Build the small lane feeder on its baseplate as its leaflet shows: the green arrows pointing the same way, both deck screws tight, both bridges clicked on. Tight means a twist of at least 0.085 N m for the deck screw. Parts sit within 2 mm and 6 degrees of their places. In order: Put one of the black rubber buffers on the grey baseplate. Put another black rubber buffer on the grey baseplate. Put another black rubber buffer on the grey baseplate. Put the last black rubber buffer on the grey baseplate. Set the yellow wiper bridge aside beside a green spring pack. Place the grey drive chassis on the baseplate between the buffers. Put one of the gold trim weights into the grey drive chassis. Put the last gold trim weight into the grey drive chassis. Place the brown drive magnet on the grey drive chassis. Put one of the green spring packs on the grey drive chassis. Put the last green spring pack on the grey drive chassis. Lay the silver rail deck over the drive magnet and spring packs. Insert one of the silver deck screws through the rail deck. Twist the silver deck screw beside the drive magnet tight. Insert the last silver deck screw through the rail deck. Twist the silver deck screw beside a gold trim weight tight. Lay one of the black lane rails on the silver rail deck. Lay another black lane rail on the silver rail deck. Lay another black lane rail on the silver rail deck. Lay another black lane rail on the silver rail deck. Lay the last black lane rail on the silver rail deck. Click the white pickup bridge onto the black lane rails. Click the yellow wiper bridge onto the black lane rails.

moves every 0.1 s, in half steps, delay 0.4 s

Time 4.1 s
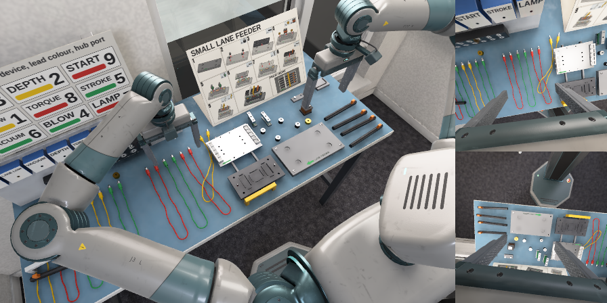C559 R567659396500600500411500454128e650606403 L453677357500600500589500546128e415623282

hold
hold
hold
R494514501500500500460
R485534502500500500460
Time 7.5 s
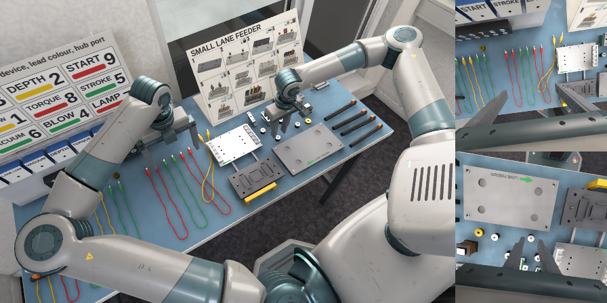C559 R541719404500600500413500451036e623636420 L453677355500600500587500549128e418623278

R502530497
R503518499
hold
R503502499
R501500498500500500464
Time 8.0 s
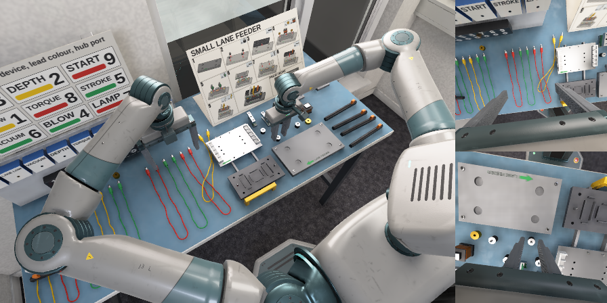C559 R542725404500600500413500451036e623639420 L453677355500600500587500549128e418623278

hold
hold
hold
hold
hold
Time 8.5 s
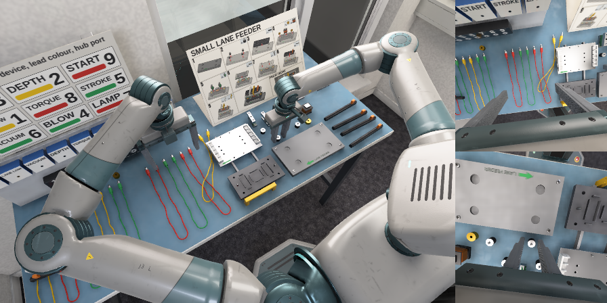C559 R542727404500600500413500451025e623640420 L453677355500600500587500549128e418623278

R503482499
R504464498
R503442495
R509432486
R518440464
R532458442e518472497
R539478427e515482498
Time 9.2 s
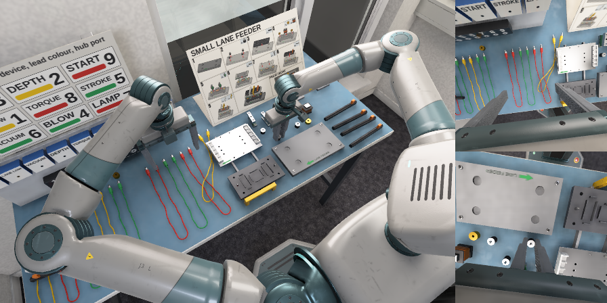C559 R542724404500600500413500451019e623640420 L453677355500600500587500550128e418623278

R539494427e514490500
R531514444e504506500
R520530465e501518503
R511532483
R504522493
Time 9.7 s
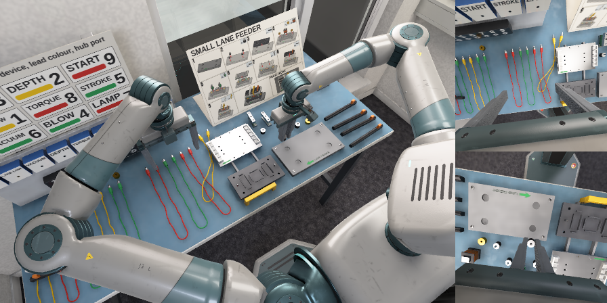C559 R546716395500600500413500451019e626633419 L453677355500600500587500549128e418623278

R503512495
hold
hold
hold
hold
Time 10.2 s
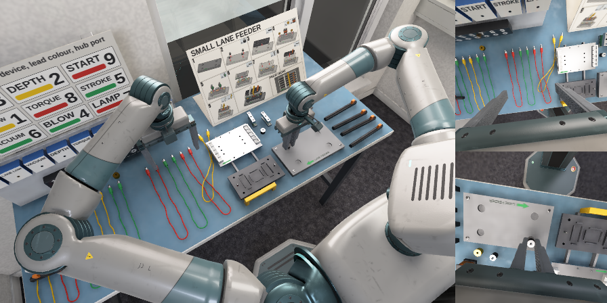C559 R549720390501600499413500451019e626635420 L453677355500600500587500550128e418623278

R502504501
R502510501501500503500
R503514502
R503516499
R503514499502500501500
R501514498
hold
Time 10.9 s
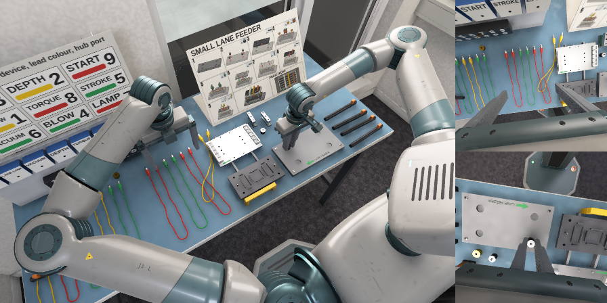C559 R549721390500600499413500451019e626636420 L453677355500600500587500549128e418623278

hold
hold
R503502499500500500510
R503502499500500500509
hold
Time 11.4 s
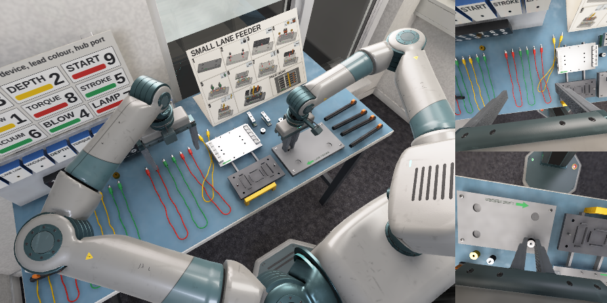C559 R549724390499600500413500451019e627638420 L453677355500600500587500550128e418623278

hold
hold
hold
R501498498
hold
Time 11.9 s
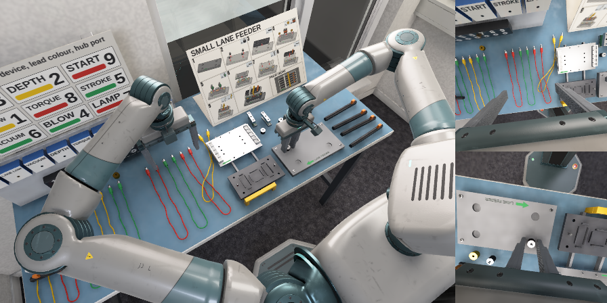C559 R549725390500600500413500451029e627638420 L453677355500600500587500550128e418623278

hold
R501480498
R503460499
R507436511
R516428527500500500508
R531436560e553464491
R546454588
R556470613
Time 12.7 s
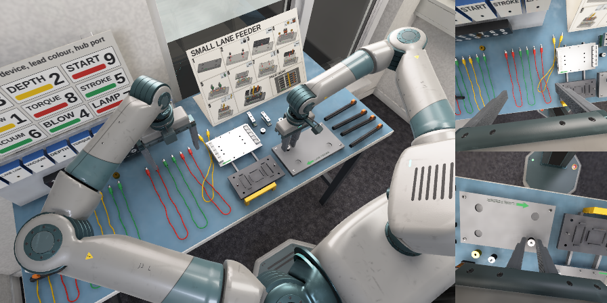C559 R549721390500600500413500451028e627637420 L453677355500600500587500549128e418623278

R561482621498500499500
R557498612
R548514592
R533536564
R520550536
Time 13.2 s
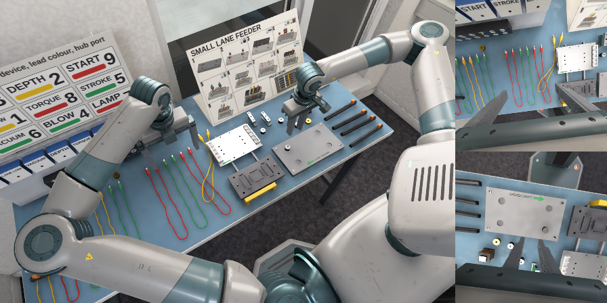C559 R556711404500600500413500451036e638632418 L453677355500600500587500550128e418623278

R509546515e501522503
R504530505e496512502
R502514501
hold
hold
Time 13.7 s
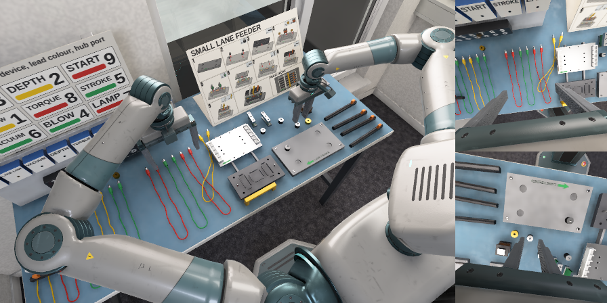C559 R563716419500600499413500451036e647636417 L453677355500600500587500550128e418623278

hold
hold
R501508498
R501518498
R502532497
R501538498
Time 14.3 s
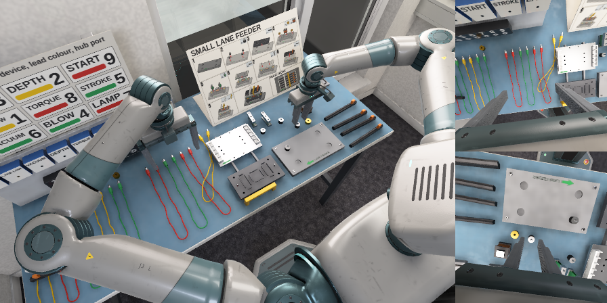C559 R563719420500600500413500451036e647637417 L453677355500600500587500549128e418623278

R501536498
R501530498
R501520498
hold
hold
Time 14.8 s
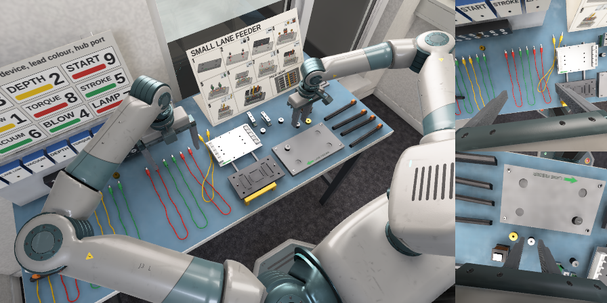C559 R563724420500600500413500451036e647639417 L453677355500600500587500550128e418623278

R501500498502500501464
hold
hold
hold
hold
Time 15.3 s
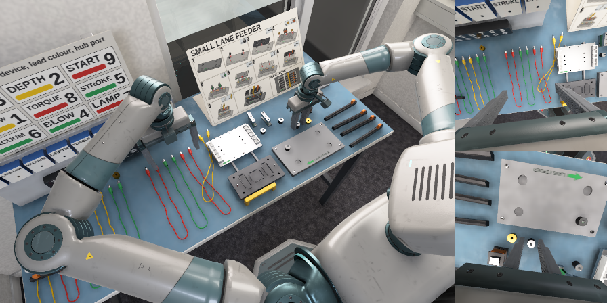C559 R563728420500600500413500451032e647642418 L453677355500600500587500549128e418623278

hold
R501478498
R504458498
R510436492
R522428483e523460491
R552440466
R580458449
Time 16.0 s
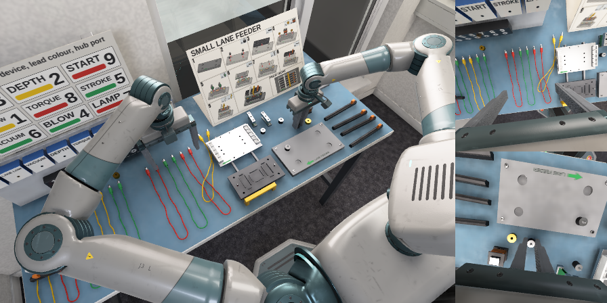C559 R563727420500600500413500451019e647642418 L453677355500600500587500550128e418623278

R592480440
R588496442
R565520456
R540538473
R519538486
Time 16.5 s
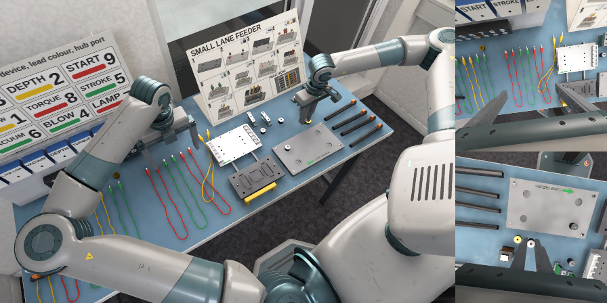C559 R569716416499600501413500451019e654636415 L453677355500600500587500549128e418623278

R509526494
hold
R502504497
hold
hold
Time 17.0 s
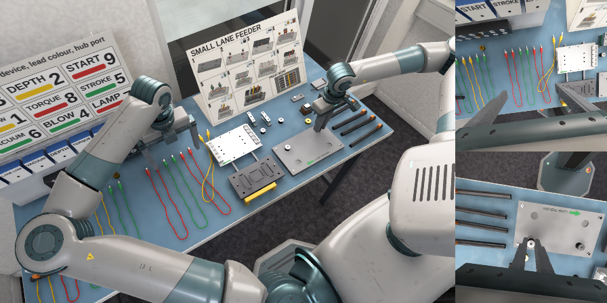C559 R581720408500600500413500451019e666639411 L453677355500600500587500550128e418623278

hold
hold
hold
hold
hold
hold
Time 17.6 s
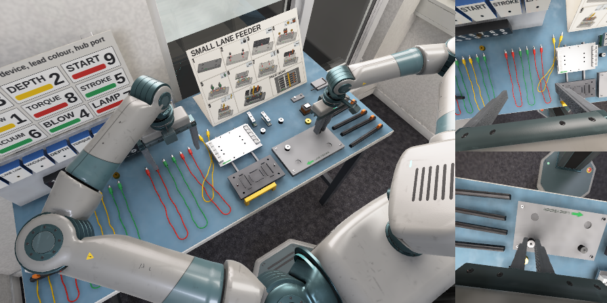C559 R582722408500600500413500451019e666640411 L453677355500600500587500549128e418623278

R500506500
R500514500
R500518500498500499500
R500518500
R500512500e491500504
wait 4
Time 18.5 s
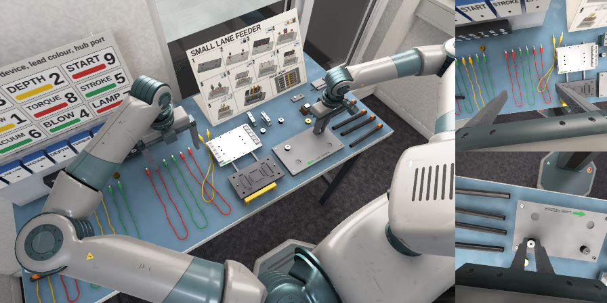C559 R582724408500600500413500451019e665641412 L453677355500600500587500550128e418623278

R501500498500500500510
R501500498500500500509
hold
hold
hold
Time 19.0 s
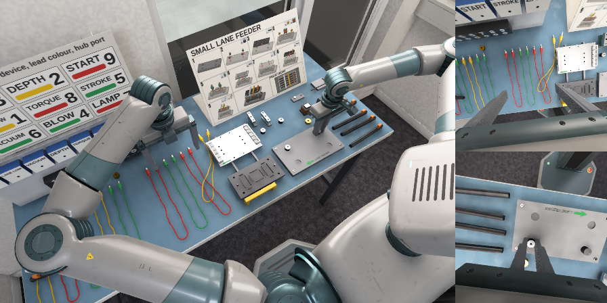C559 R582725408500600499413500451019e665640412 L453677355500600500587500550128e418623278

hold
R501482498
R498462499
R492436502
R480420509502500501508
R454426521
R427444534e424466523
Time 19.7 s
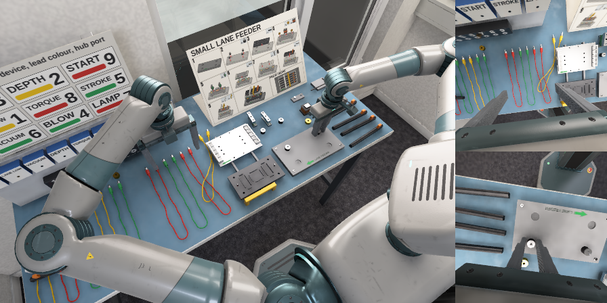C559 R582725408500600499413500451028e665640412 L453677355500600500587500549128e418623278

R402464547
R388478554
R381486557
R381492557
R395508550
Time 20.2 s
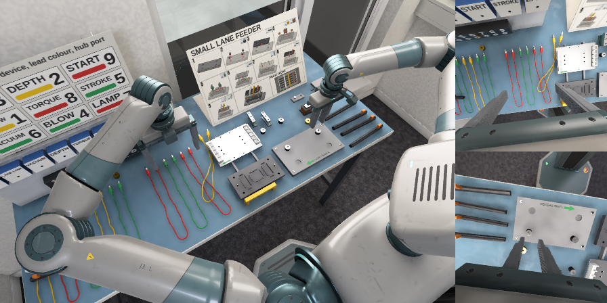C559 R576712411500600500413500451036e660635413 L453676355500600500587500550128e418623278

R416528539e409512513
R445546527e440522509
R470556514
R489546507
R496530502
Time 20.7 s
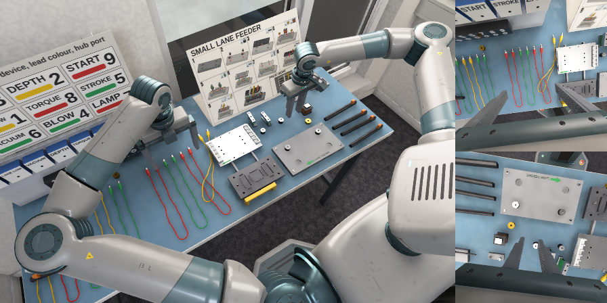C559 R554710422501600499413500451036e638633418 L453677355500600500587500549128e418623278

hold
R501506498
hold
hold
hold
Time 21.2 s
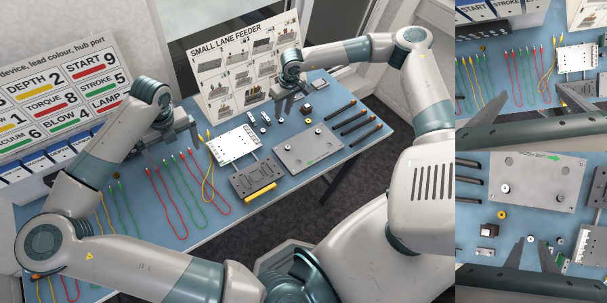C559 R547718426500600500413500451036e630637420 L453677355500600500587500549128e418623278

R503508499
R504518500
R504530500
R504538500
R504538498
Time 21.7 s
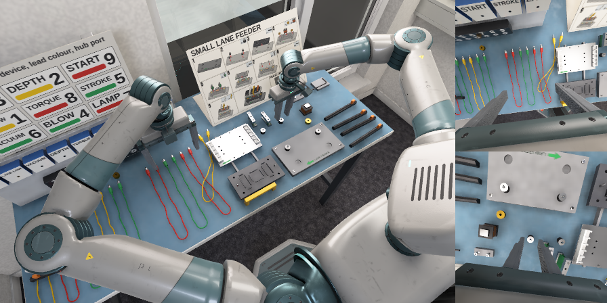C559 R546719426500600500413500451036e630637420 L453677355500600500587500550128e418623278

R504532498
R501520498
hold
hold
R501500498502500501464
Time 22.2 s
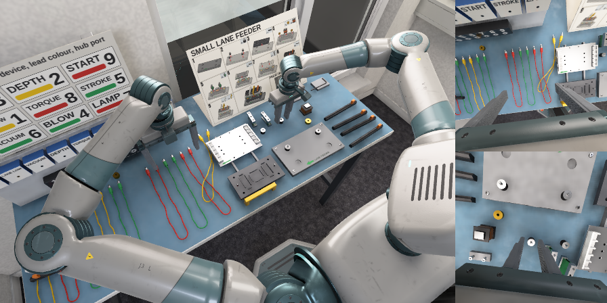C559 R547726426500600500413500451036e630640420 L453677355500600500587500550128e418623278

hold
hold
hold
hold
hold
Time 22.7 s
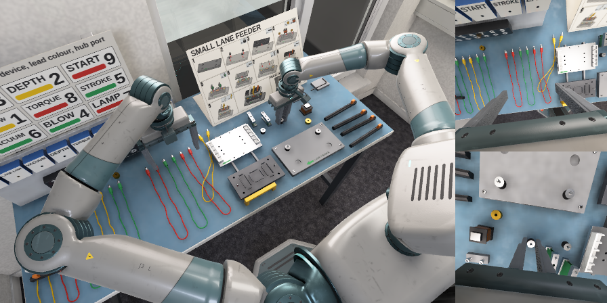C559 R547728426500600500413500451019e630642420 L453677355500600500587500549128e418623278

R503480499
R505462496
R511446483
R521442463
R533452433e529472495
R544466405498500499500e535474494
R541474382e525478494
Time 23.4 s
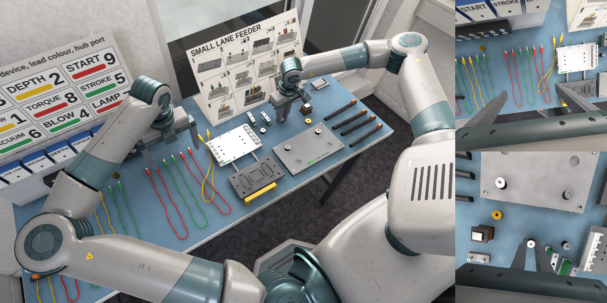C559 R547726426500600501413500451019e631641420 L453677355500600500587500550128e418623278

R535474369e517480496
R527468363e499476497
R519466361e482472498
R515466360
R513474364
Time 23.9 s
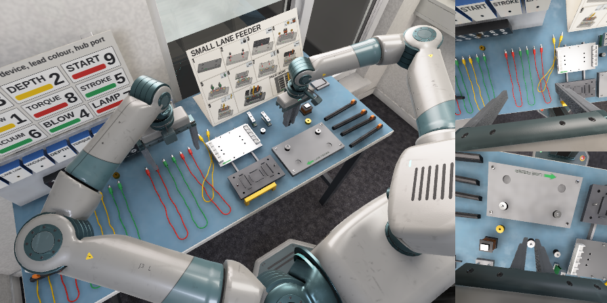C559 R553717413499600501413500451019e637635419 L453677355500600500587500549128e418623278

R513498383
R510526405
R509550437
R505560463
R503550483
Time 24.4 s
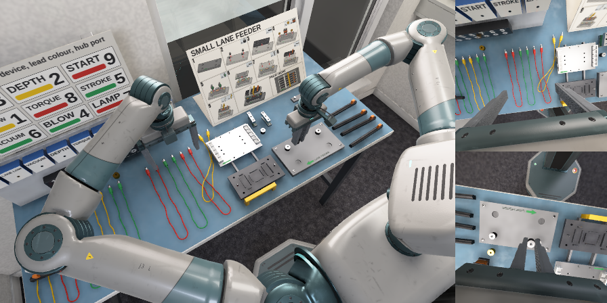C559 R556712387499600501413500451019e634630418 L453677355500600500587500550128e418623278

R502532494e493520503
hold
hold
hold
R501500498
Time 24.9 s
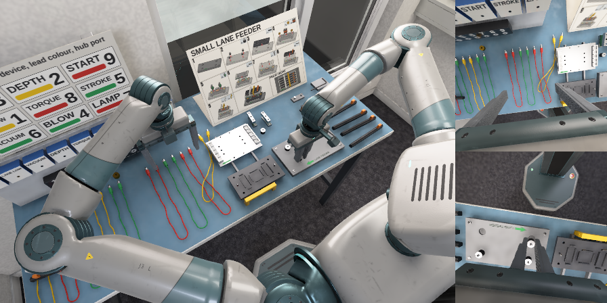C559 R558720375500600500413500451019e628635419 L453677355500600500587500550128e418623278

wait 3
R502506497
R502514497
R502518497
R501518498
R501512498
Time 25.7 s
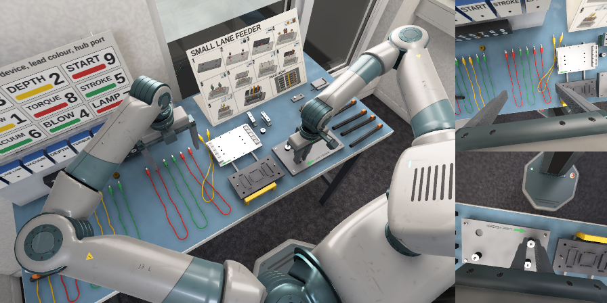C559 R558722375500600500413500451019e627636420 L453677355500600500587500550128e418623278

hold
hold
hold
hold
R503500499500500500510
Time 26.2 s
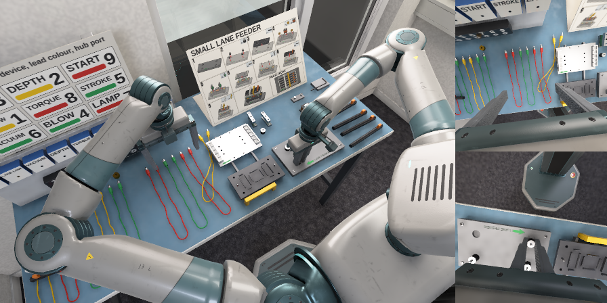C559 R558725374500600500413500451019e627638420 L453677355500600500587500550128e418623278

R503500499500500500509
hold
hold
hold
hold
R501480498
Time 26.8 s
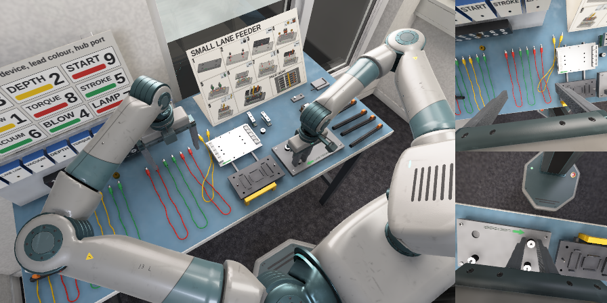C559 R558725374500600500413500451028e627638420 L453677355500600500587500549128e418623278

R500460500
R494430506500504500500
R486414515500510500508e507442493
R469426535500522500500e495450492
R451450552500532500500e486468496
R437480567500540500500e474490500
R428498577500546500500e466502502
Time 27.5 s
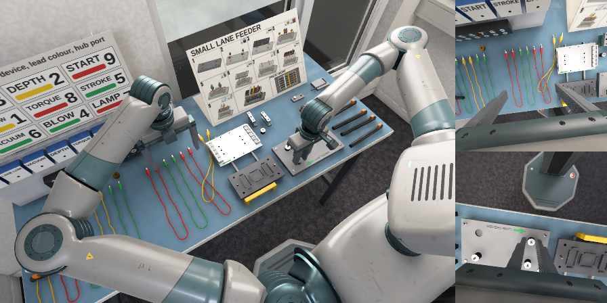C559 R557720375500600500413500451028e627635420 L453677355500600500587500549128e418623278

R424508582502548501500
R425512585502550501500
R424512591502544501500
R424512598502538501500
R430510600501526503500
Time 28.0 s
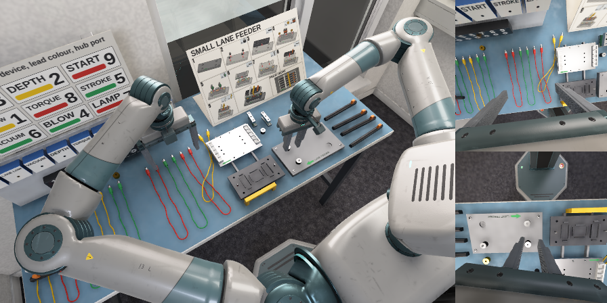C559 R548711385500600500405500470036e624629419 L453677355500600500587500550128e418623278

R439510596e456514498
R458522575e465518499
R474532550
R488532526
R495522511
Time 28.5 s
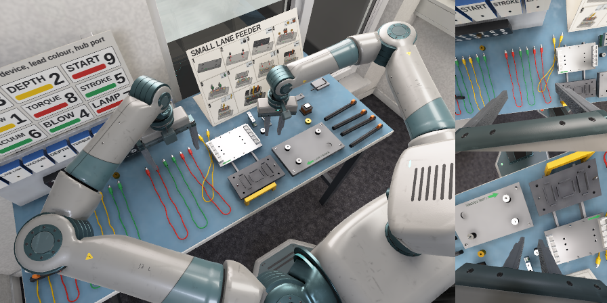C559 R533714403500600499400500498036e615632419 L453677355500600500587500549128e418623278

R500510504
R500504500
hold
hold
hold
